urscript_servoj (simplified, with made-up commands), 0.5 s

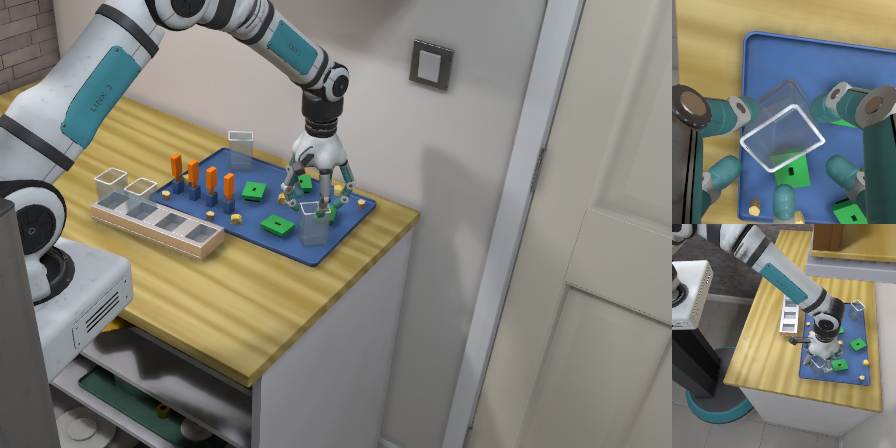R joints 20 42 87 0 51 -56, 627 -207 106, -1 0 -100, 81 58 -1, 66, tips 0 -41 147, 40 -13 146, 24 33 147, -24 33 147, -40 -13 147. Torso joints 739. Base. Camera -540 -639 894, 79 26 -56, 36 -93 8
servoj([0.3494, 0.7300, 1.5228, -0.0036, 0.8922, -0.9696])
rq_move(149)
set_thumb([0.000, -0.041, 0.147])
set_index([0.040, -0.013, 0.146])
set_middle([0.024, 0.033, 0.147])
set_ring([-0.024, 0.033, 0.147])
set_little([-0.040, -0.013, 0.147])
set_torso([0.739])
set_base([0.000, 0.000, 0.0000])

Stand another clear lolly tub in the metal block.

servoj([0.3493, 0.7556, 1.5264, -0.0035, 0.8595, -0.9711])
rq_move(179)
set_thumb([0.000, -0.031, 0.147])
set_index([0.033, -0.011, 0.146])
set_middle([0.018, 0.025, 0.147])
set_ring([-0.018, 0.024, 0.147])
set_little([-0.030, -0.010, 0.147])
set_base([0.000, 0.000, -0.0001])
